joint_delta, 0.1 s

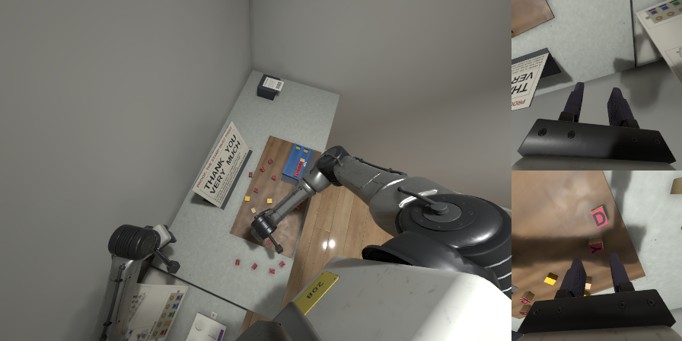R joints 32 28 -102 98 29 -66 81, 231 -99 75, -1 0 -100, -15 99 0, 40. L joints 22 34 -43 115 41 -105 51, 400 190 298, 0 0 -100, 0 100 0, 40. Torso joints 722. Base. Head -40 69. Camera 203 -36 966, 28 -23 -93, -64 -77 0

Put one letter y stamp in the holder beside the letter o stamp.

R497497501490500507498500 B500500500
